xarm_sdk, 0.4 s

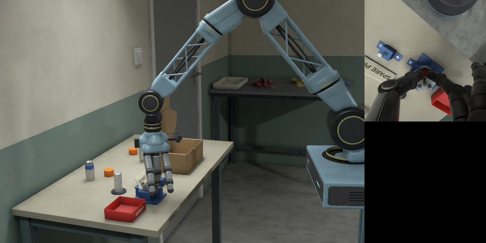R 701 1 71, 0 0 -100, -37 93 0, 7, tips 0 -16 175, 30 109 169, 0 14 178, -30 107 170. Camera 410 1444 641, 13 -96 -24, -99 -12 -3
arm.set_servo_cartesian([700.9, 0.9, 70.8, -180.0, 0.0, -158.5])
arm.set_gripper_position(37)
arm.move_thumb(0.0, -16.3, 175.4)
arm.move_index(30.3, 108.6, 169.3)
arm.move_middle(0.0, 13.7, 177.8)
arm.move_ring(-30.3, 107.1, 170.0)

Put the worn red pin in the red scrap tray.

arm.set_servo_cartesian([700.9, 1.1, 117.5, -180.4, 0.3, -159.5])
arm.set_gripper_position(0)
arm.move_thumb(0.0, -12.3, 174.0)
arm.move_index(30.3, 102.3, 172.0)
arm.move_middle(0.0, 7.5, 175.6)
arm.move_ring(-30.3, 103.1, 172.2)
